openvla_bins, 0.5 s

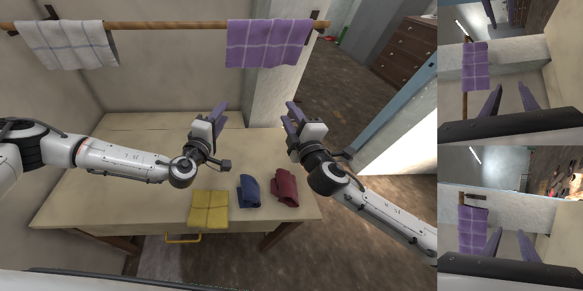R 228 -111 544, -4 -72 69, -2 70 72, 44. L 17 -111 542, 39 -67 63, 1 69 72, 45. Base. Head 6 49. Camera 1358, 0 -66 -75

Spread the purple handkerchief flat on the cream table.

134 99 123 190 139 144 88 131 101 123 189 119 121 90 128 128 128 128 128
